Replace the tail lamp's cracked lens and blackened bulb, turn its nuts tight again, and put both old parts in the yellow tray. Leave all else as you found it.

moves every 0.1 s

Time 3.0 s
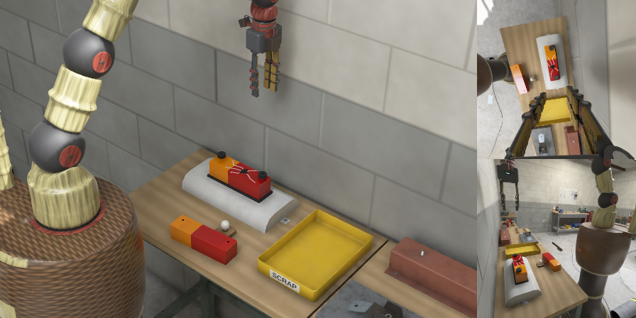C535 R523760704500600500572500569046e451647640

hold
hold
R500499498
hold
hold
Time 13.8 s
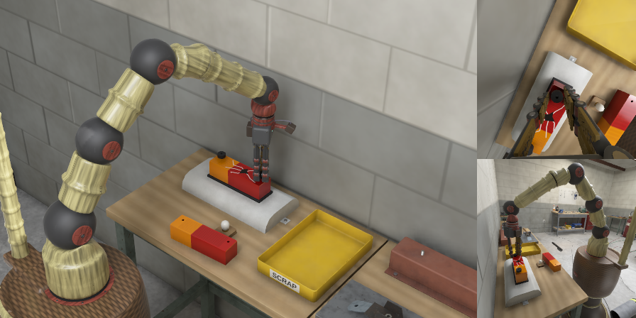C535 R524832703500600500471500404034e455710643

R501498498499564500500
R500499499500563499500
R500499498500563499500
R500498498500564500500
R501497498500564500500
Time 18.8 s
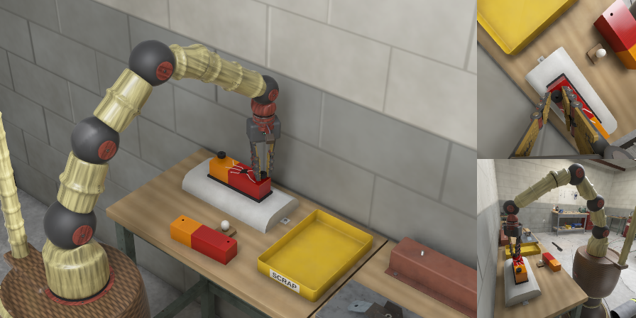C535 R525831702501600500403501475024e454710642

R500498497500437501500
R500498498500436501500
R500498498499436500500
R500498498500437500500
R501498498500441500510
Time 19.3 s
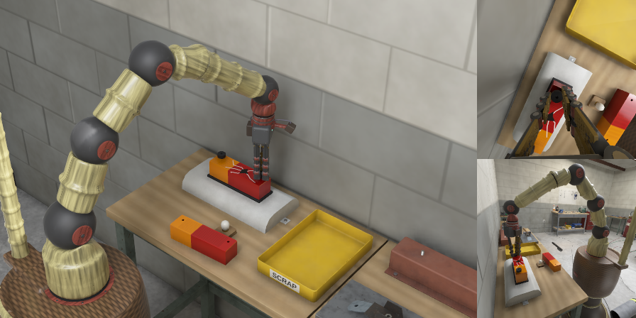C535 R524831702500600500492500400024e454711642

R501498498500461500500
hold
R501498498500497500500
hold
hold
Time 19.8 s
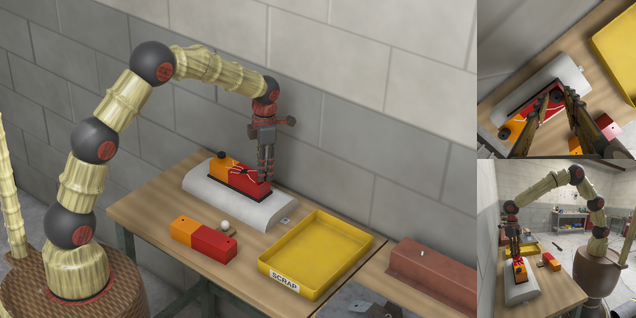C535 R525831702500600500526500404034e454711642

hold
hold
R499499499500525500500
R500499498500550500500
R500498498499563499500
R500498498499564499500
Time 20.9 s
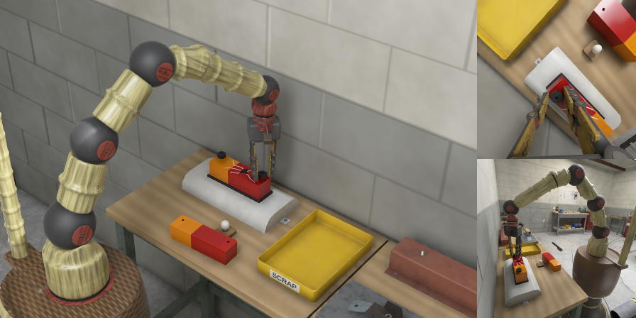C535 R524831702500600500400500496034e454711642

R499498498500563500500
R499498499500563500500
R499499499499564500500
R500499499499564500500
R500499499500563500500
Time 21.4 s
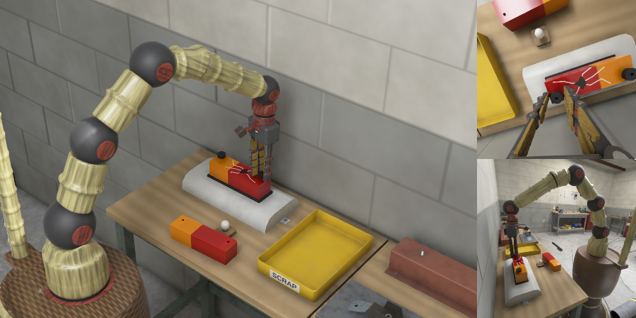C535 R524831702499600499453500588034e454711642

R499498499500563499500
R499498499500564499500
R499498499500564500500
R500498499500564500500
R500498499500563500500
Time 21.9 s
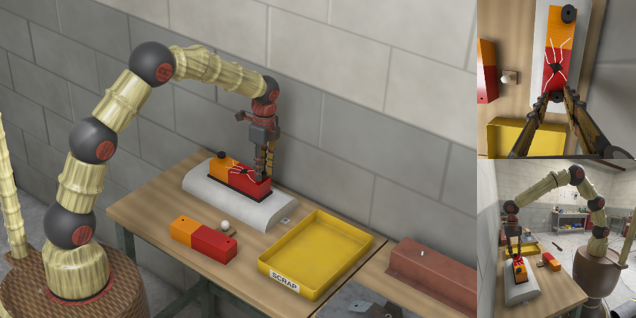C535 R524831702500600500559500580034e454711642

R500499500500563500500
R499499499500563500500
R500499499500564500500
R500498499500564499500
R500498499500560499466
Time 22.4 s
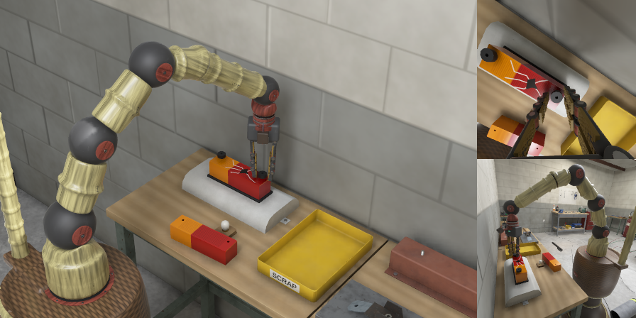C535 R524831702500600501600500492034e454711642

R499498499500538500500
R500498499500515500500
hold
hold
R499498499500500500500
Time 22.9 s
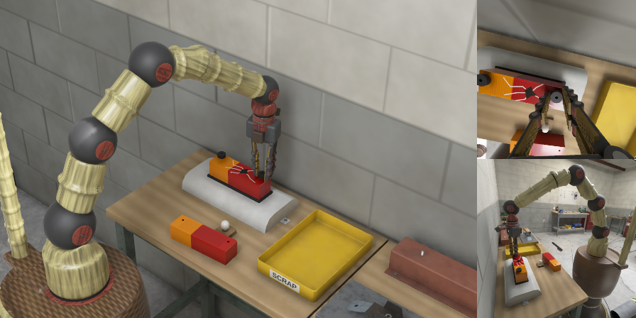C535 R524831702500600500592500460025e454711642

hold
hold
hold
hold
hold
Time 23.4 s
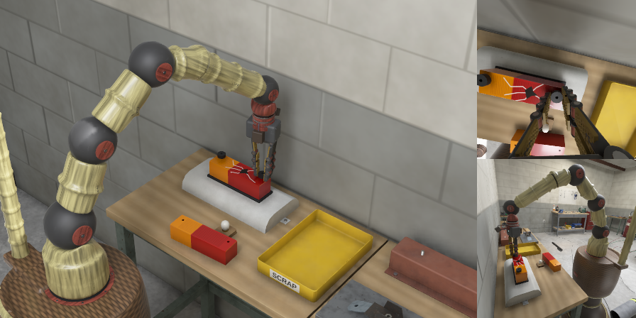C535 R524831702500600500591500460024e454711642

hold
hold
hold
R499498499500475500500
R499498498500450500500
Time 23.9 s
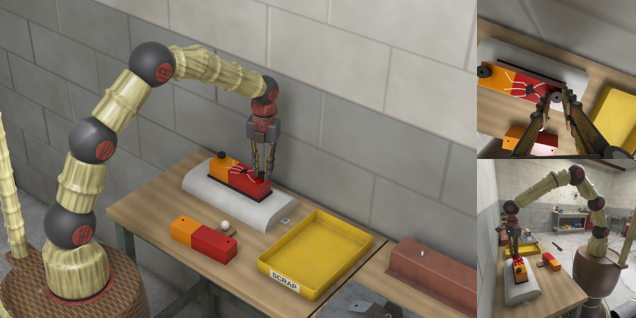C535 R524831702500600500598500481024e454711642

R499498498500437500500
R499498498500437501500
R499498498500437501500
R499498498501437501500
R499498498500436501500
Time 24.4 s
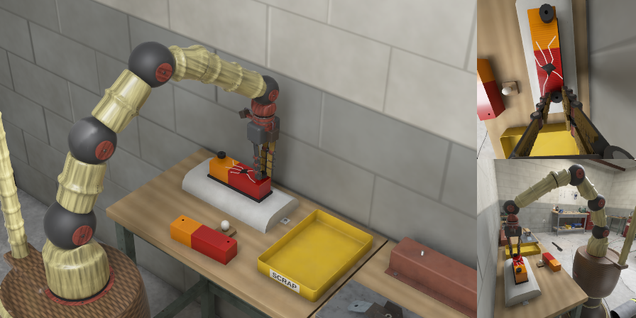C535 R524831702500600500561500580024e454711642

R499498499500436501500
R499498499500436501500
R499498498500437501500
R499498498500436501500
R499498498500436500500
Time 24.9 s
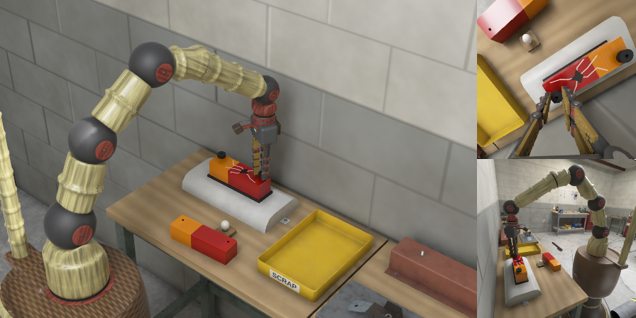C535 R524831702500600500454500589024e454711642

R499498498500436500500
R499498498500437501500
R499498498500437501500
R499498498500436501500
R499498498500436501500
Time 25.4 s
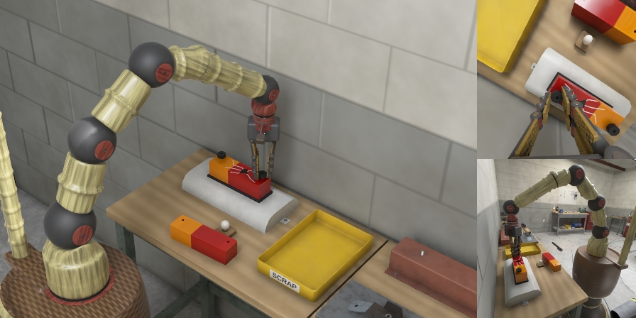C535 R525831702500600500400500508024e454711642

R499498498500436501500
R499498498500437501500
R499498498500437501500
R499498498500436501500
R499498498500436501500
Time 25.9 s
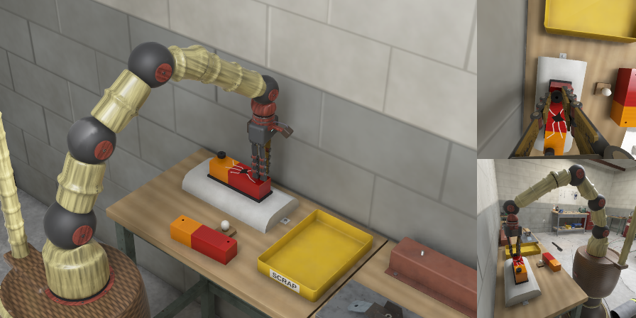C535 R525831702501600500459501409024e454711642

R499498498500436501500
R499498498500441500510
R499498498500461500500
Re508499507
Re508500507
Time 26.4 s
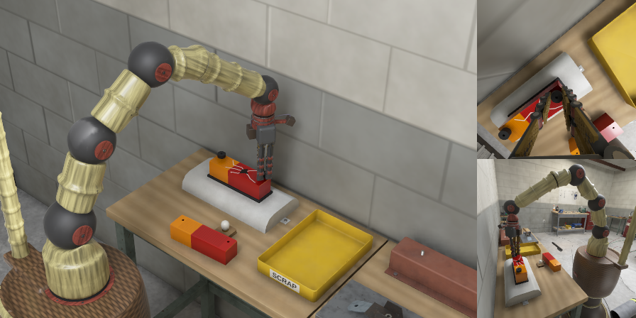C535 R524831702501600501526500404024e453711642

Re508500506
Re507501506
Re507500507
Re507501506
Re507501505
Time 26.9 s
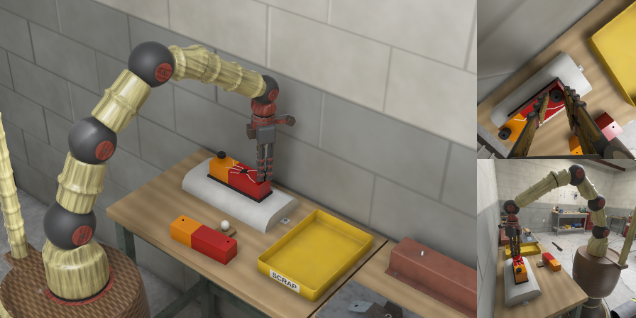C535 R524831702500600500526500403034e454711642

R500498499
hold
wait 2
R500499499500525500500
R500499499500550500500
R499499498499562500500
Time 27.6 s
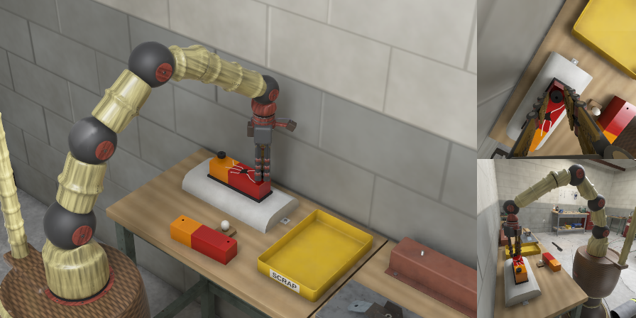C535 R525831702500600500482500402034e454711642

R499498498499563500500
R499498499500563500500
R500499499500564499500
R500499498500564500500
R500498498500564500500
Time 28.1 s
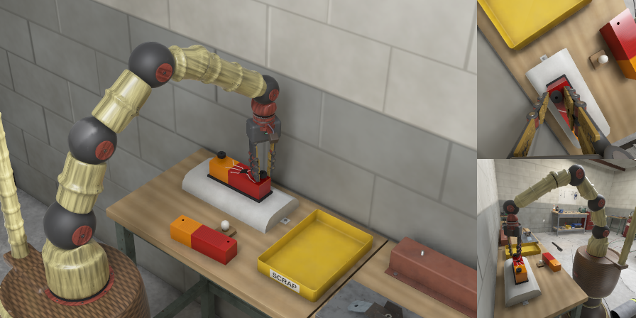C535 R524831702500600500407500463034e454711642

R499498498500563500500
R499498499500563500500
R499499499500563500500
R500499499499564500500
R499499499499564500500
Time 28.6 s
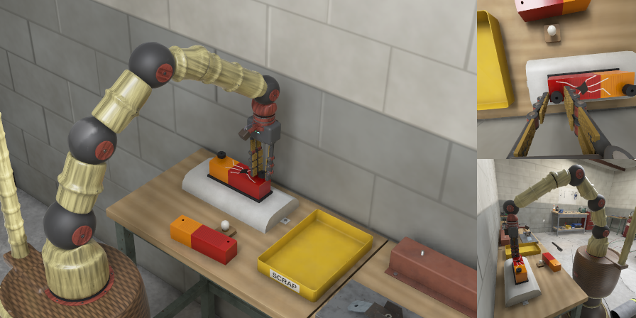C535 R524831702500600500426500568034e454712642

R499498499500564499500
R499498499500563499500
R499498499500563500500
R499499499500563500500
R500499499500564500500
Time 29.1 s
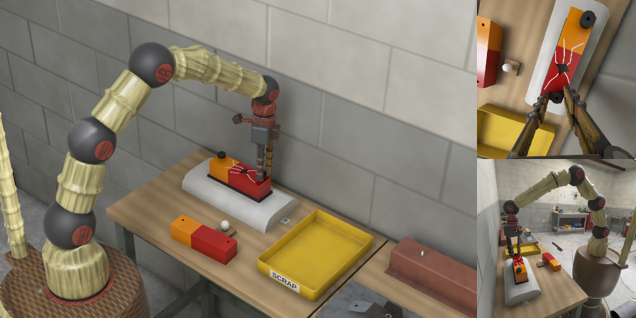C535 R524831702500600500529500596034e454712642

R500498499500564500500
R500498499500564500500
R500498499500563499500
R500499499500563499500
R500499499500563500500
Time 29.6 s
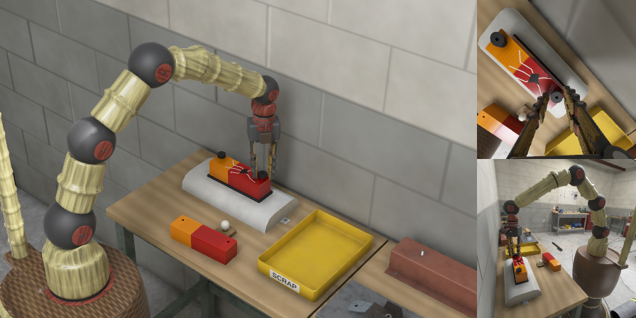C535 R524831702500600500600500504034e454711642

R500499499500560500466
R500498499500539500500
R499498499500516500500
R499498499
hold
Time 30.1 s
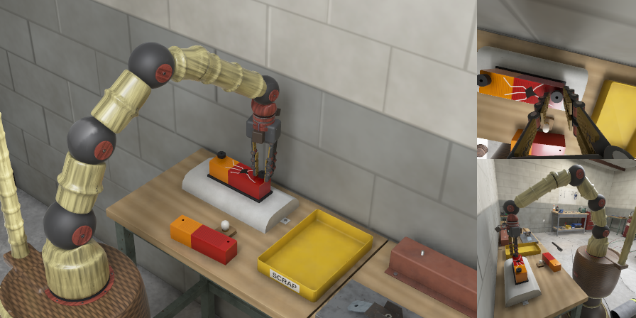C535 R524831702500600500591500459027e454712642

hold
hold
hold
hold
hold
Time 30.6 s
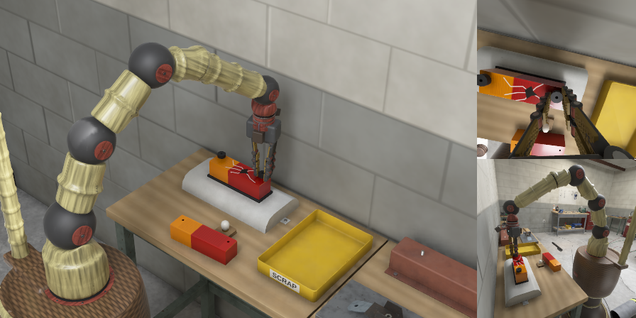C535 R524831702500600500591500459024e454712642

hold
hold
R500498499500475500500
R499498499500450500500
R499498499501437500500
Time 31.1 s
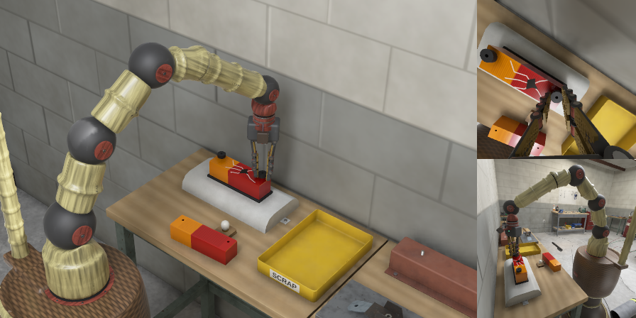C535 R524831702500600500600500502024e454712642

R499498499501437500500
R499498499501436500500
R499498499500436500500
R499498499500436501500
R499498499501437501500
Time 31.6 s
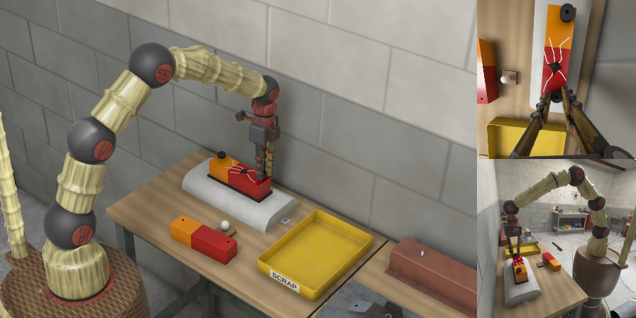C535 R524831702500600500551500586024e454712642

R499498499501437501500
R499498499500437501500
R499498498500436500500
R499498498500436501500
R499498498500436501500
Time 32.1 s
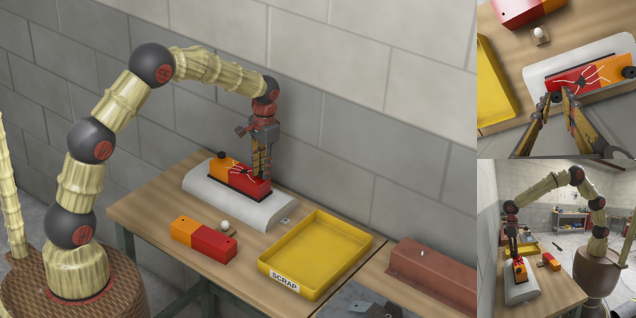C535 R525831702500600500436500576024e454712642

R499498498500436501500
R499498498500436501500
R499498498500437501500
R499498498500437501500
R499498498500436501500
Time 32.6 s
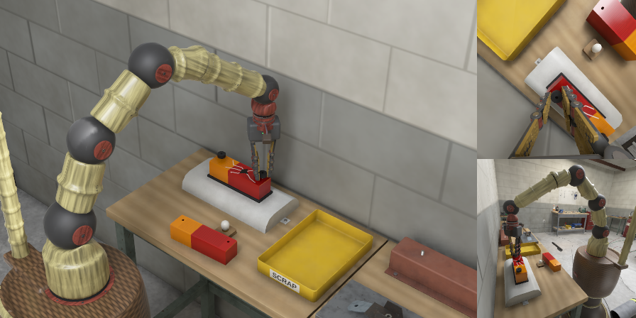C535 R525831702501600500401500486024e454712642

R499498498500436501500
R500498498500437501500
R500498498500437501500
R500498498500436501500
R500498498500436501500
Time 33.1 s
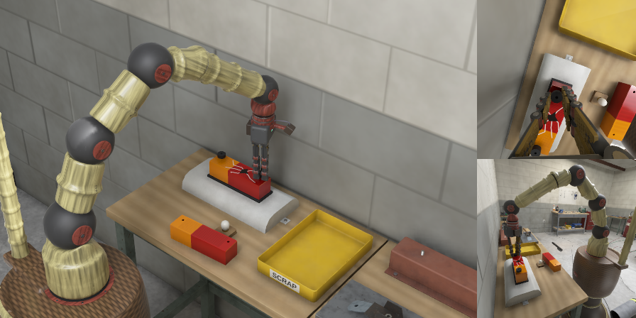C535 R524831702501600500481500402024e453712642

R500498498500440500510
R500498498500461500500
hold
hold
hold
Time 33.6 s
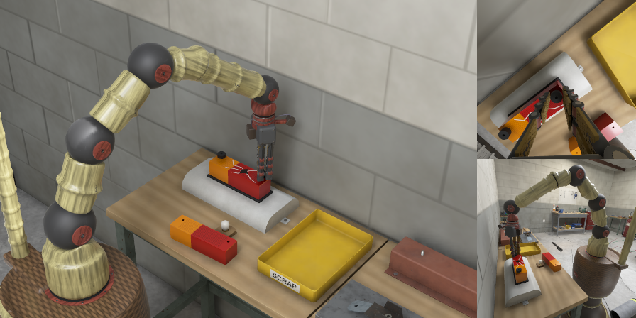C535 R525831702500600500526500403032e453712642

hold
hold
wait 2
R499498499500524500500
R500498499500549500500
R500498499499563500500
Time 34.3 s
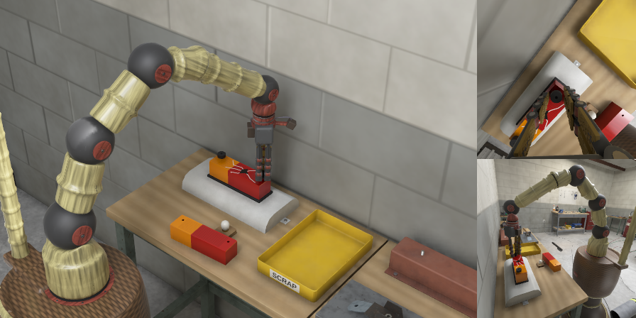C535 R524831702500600500494500400034e453712642

R500499499499564500500
R499499499500564500500
R499499498500563499500
R499498498500563499500
R499498499500564500500
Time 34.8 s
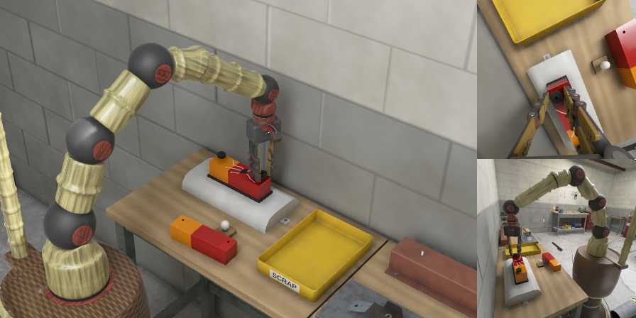C535 R524831702500600500407500462034e453712642

R500498499500564500500
R500498499500564500500
R500498499500563500500
R499498499500563500500
R499499498500563500500
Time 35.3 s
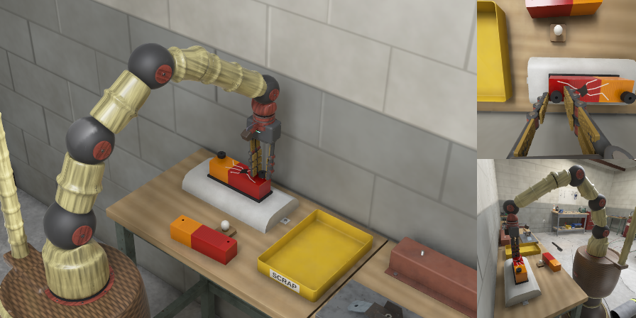C535 R524831702500600500426500567034e454712642

R499499499500564500500
R500498499500564500500
R500498499500564500500
R499498499499563500500
R499498499499563500500
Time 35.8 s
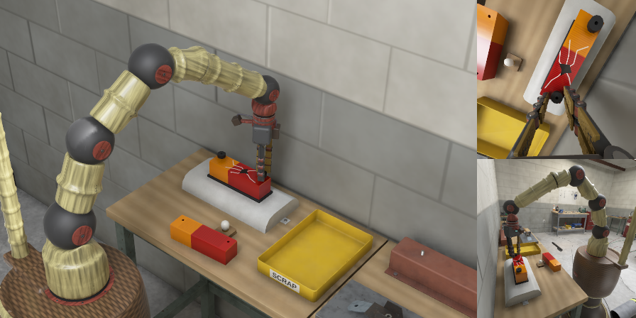C535 R524831702499600500529500596034e454712642

R500498500500563499500
R500498499500564499500
R500498499500564500500
R500498499500564500500
R500499499500563499500
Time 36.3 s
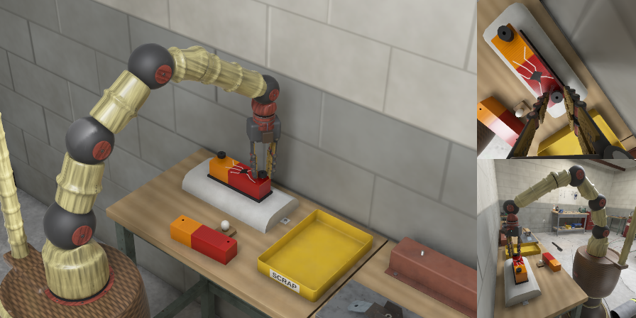C535 R524831702500600500597500526034e454712642

R500499499500559499466
R499498499500539500500
hold
hold
hold
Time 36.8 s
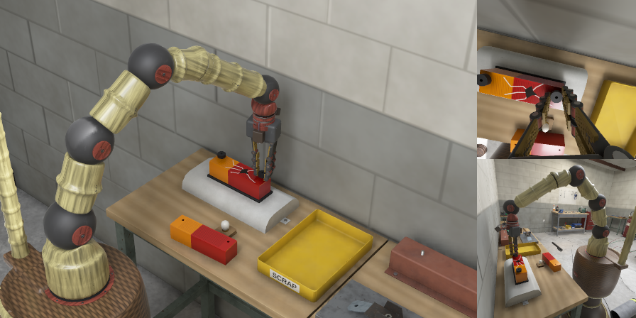C535 R524831702500600500591500460025e454712642

R499499499500500500500
hold
hold
hold
hold
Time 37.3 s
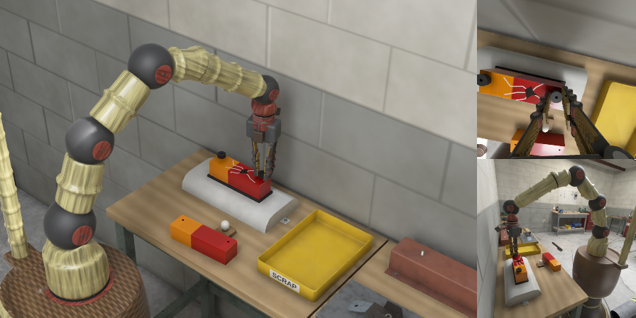C535 R524831702500600500591500459024e454712642

hold
hold
R499498500500475500500
R499498500501450500500
R499498499501437501500
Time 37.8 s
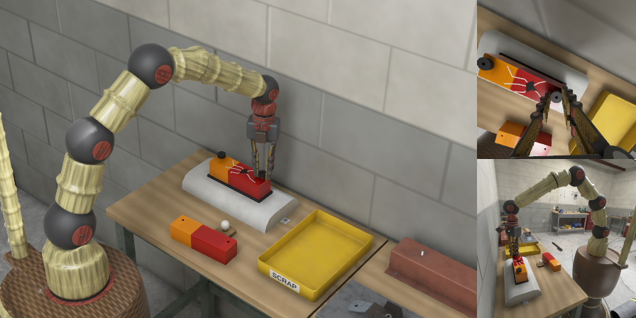C535 R524831702500600500598500480024e453712642

R499498499501436501500
R498498499500437501500
R498497499500437501500
R498497499500436501500
R498497499500436501500
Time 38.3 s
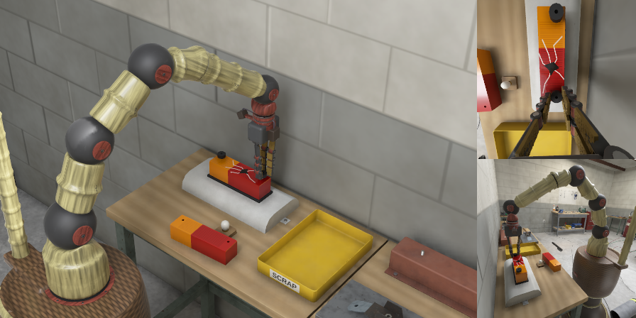C535 R524831702500600500551500586024e453712642

R498497499500436501500
R498497498500437501500
R499497498500437501500
R499496498500436501500
R499496498499436501500
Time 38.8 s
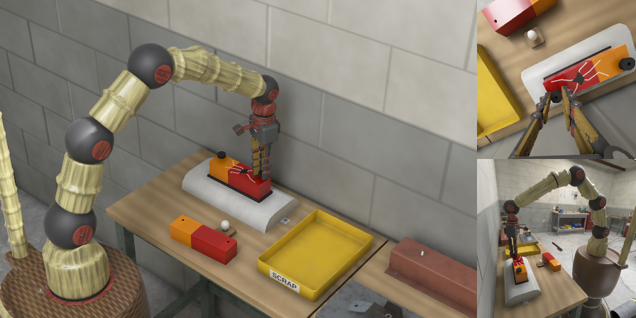C535 R524831702500600500444500583024e453712641

R499496498499437501500
R499496498500437501500
R499496498500436501500
R499496498500436501500
R499495498500436500500
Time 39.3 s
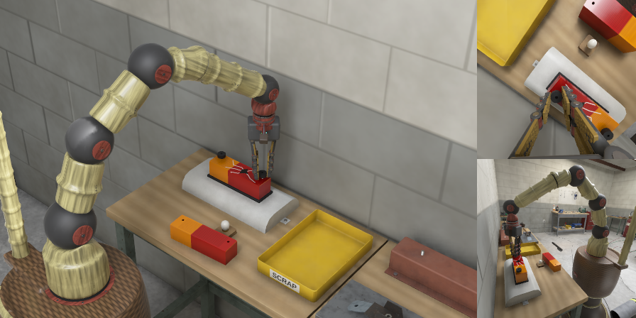C535 R524830702500600500401500486024e453712641

R499495499500437500500
R499495499500437501500
R500495499500436500500
R500495499500436500500
R500495499500436500500
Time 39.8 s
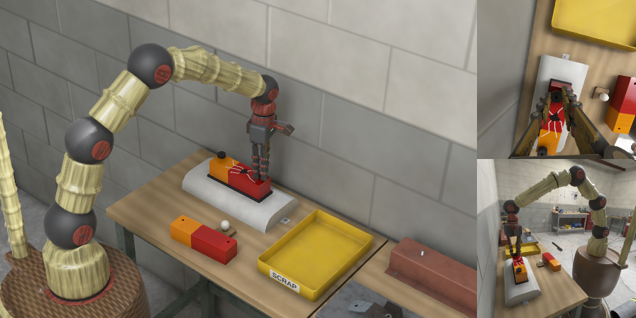C535 R524830702501600500470500405024e453712641

R500495499500441500500
R499498499500462500500
R500499499500484501500
R500499499
hold
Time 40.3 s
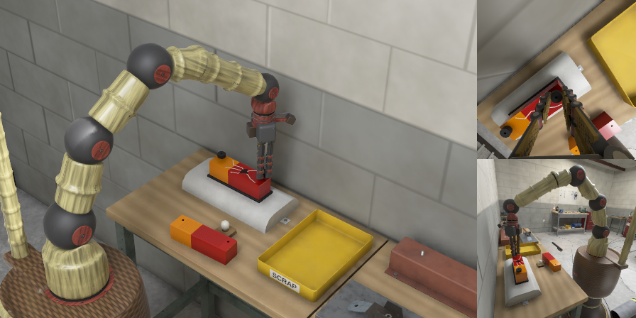C535 R524829702500600500526500404024e453712641

R499498499500501500500
R499495498500506499500
R499492496500514499500
R497490488500526500500
R495489479500536500500
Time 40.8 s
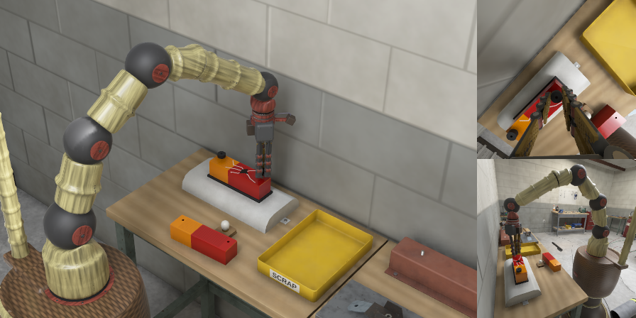C535 R524827701501600500507500400024e452710640

R491490467500544500500
R488493457500549500500
R487501454500551500500
R488510456499552500500
R490523461499552501500
